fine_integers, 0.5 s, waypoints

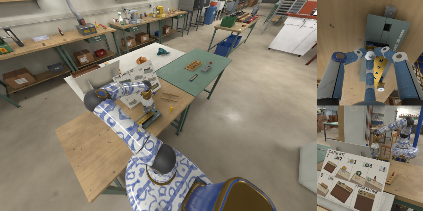R 420 -245 72, 1 0 -100, -94 35 -1, 19, tips 0 -17 146, 16 9 147, -15 8 146. Base. Camera -7 94 760, 44 -48 -76, -74 -68 0
41981,-24476,7238,-17900,25754,-95,1915,0,-1702,14640,1602,909,14690,-1527,810,14594,0,0,0

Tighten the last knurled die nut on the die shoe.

41999,-24498,7252,-22511,21827,-90,2717,0,-2150,14524,2020,1144,14615,-1889,1062,14493,-4,-11,-3
